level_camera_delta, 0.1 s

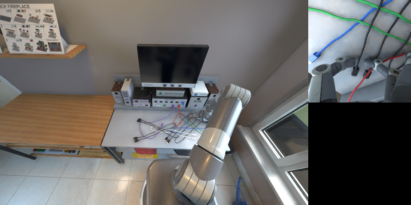R 487 914 576, 2 100 6, -81 -2 59, 21, tips 0 -23 158, 30 125 157, 0 21 160, -30 125 157. Base. Camera 921, 0 74 68, 100 0 0

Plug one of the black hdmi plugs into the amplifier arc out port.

R509501507500500500501t500500500i500500500m500499500r500500500 B500500500
